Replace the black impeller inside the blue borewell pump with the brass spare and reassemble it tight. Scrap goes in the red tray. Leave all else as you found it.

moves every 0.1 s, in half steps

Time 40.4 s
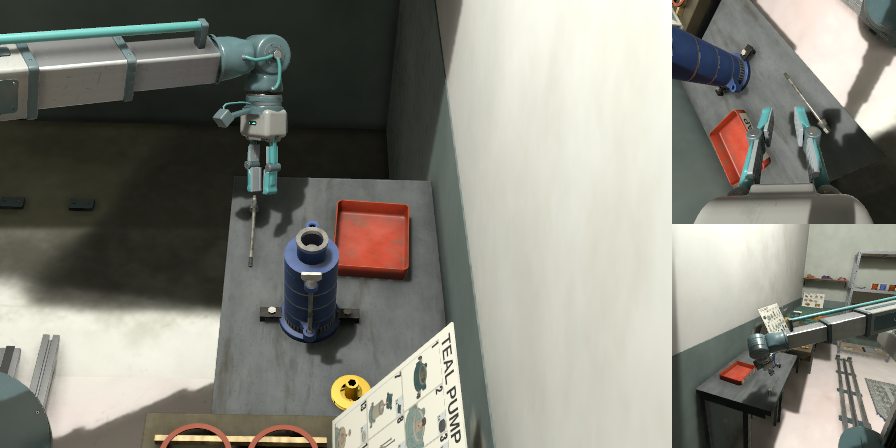C548 R478795543500580440432544559027e457744566

R524432432518590438500
R524432432517592440500
R523432434518594442500
R523430434518596445500
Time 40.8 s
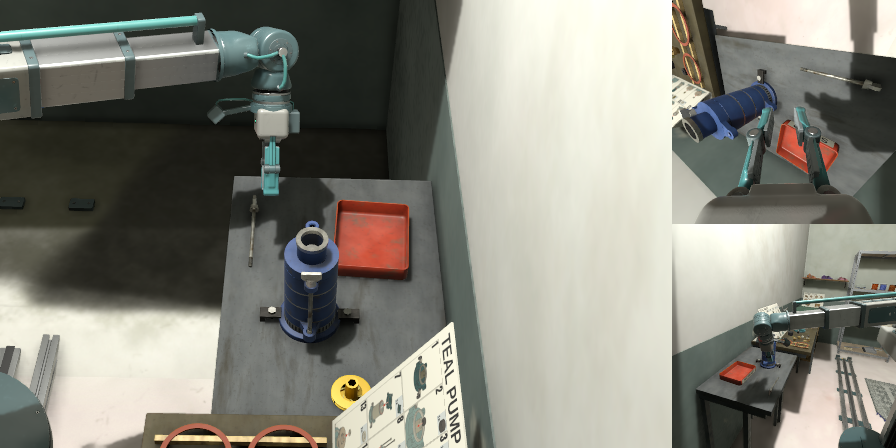C548 R482783531500586449493550586027e460730550

R523430434519598448500
R521430433518598452500
R521432433517600454500
R523430434517602459500
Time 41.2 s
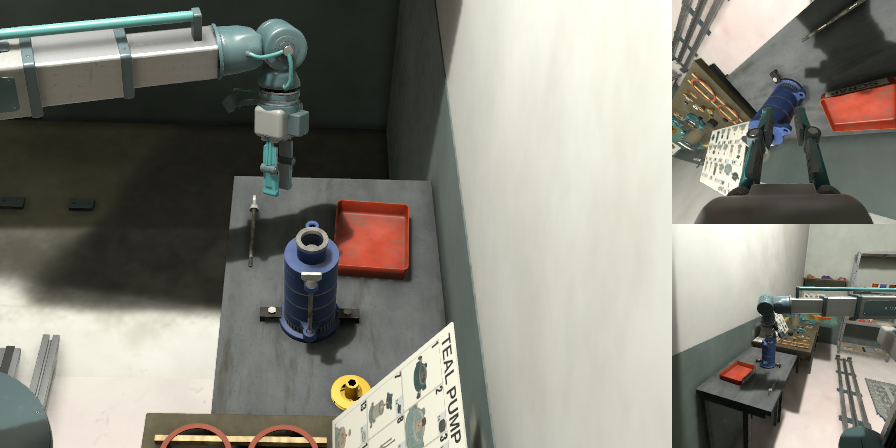C548 R486770520500592460557533575027e463717535

R523432434516602460500
R523434434516604463500
R523438434517604466500
R523450434518606469500
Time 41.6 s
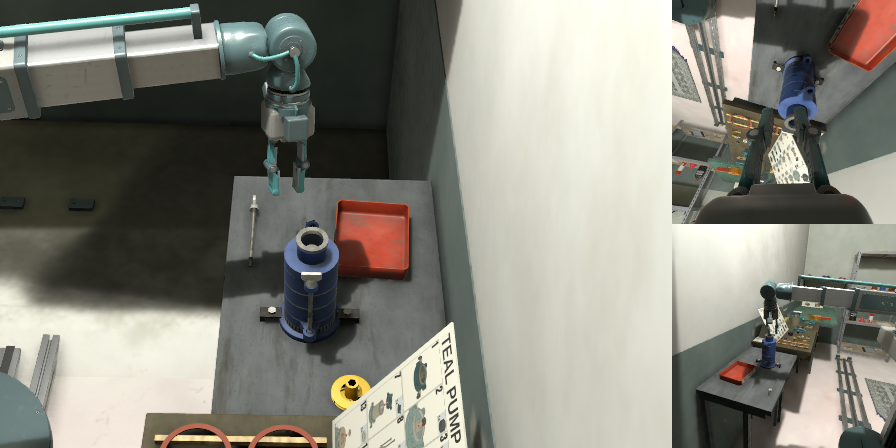C548 R490758508499596470596509526027e466705520

R524468432518606471500
R524492432516606475500
R523514434517608477500
R523532434517608480500
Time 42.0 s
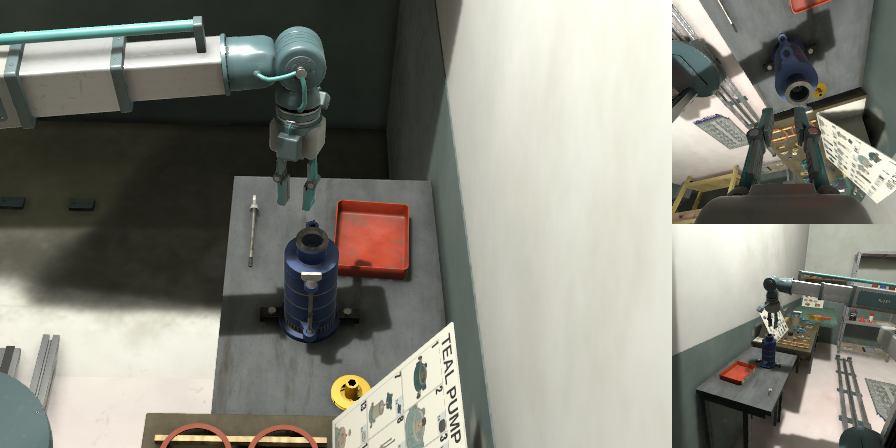C548 R494755497499598480595495470027e470701504

R523540434518608483500
R523544434517608487500
R522544436518606490500
R519542444516596494500
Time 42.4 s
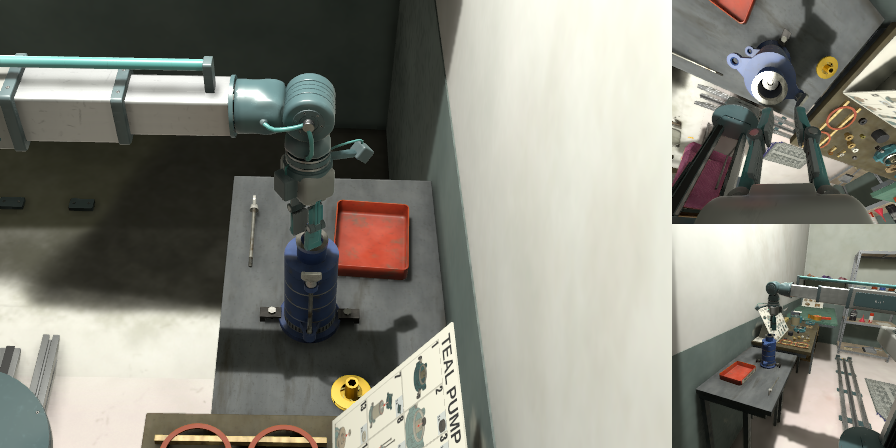C548 R498763484500600493549494413027e474707489

R517536451512582496500
R512528467508556498500
R507522481506534499500
R504516490503516499500
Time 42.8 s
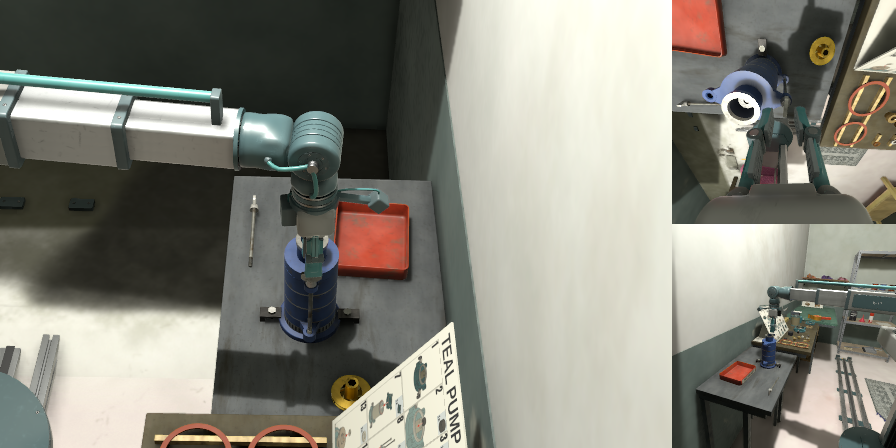C548 R501769477500600500511500401027e476711480

R502508497500508500500
hold
R500500500
hold
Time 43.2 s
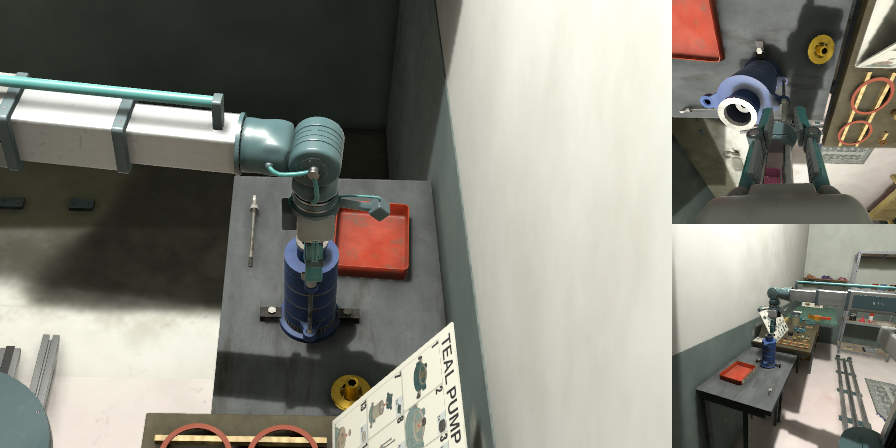C548 R501770477500600500507500400027e476712479

hold
R500510500
R499520502
R499528502
R499526502
